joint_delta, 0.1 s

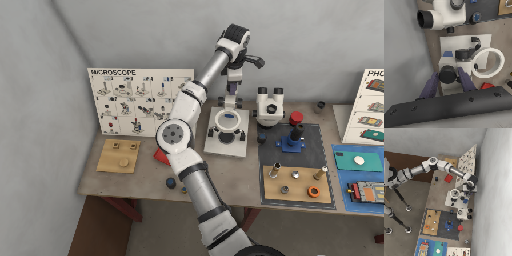R joints -23 97 84 68 87 98 55, 860 -118 208, 1 0 -100, -98 17 -1, 46. Torso joints 608. Base. Camera 268 73 924, 53 -2 -85, -17 -98 -8

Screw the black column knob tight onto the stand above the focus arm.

R498505506502495495234460 B500500500
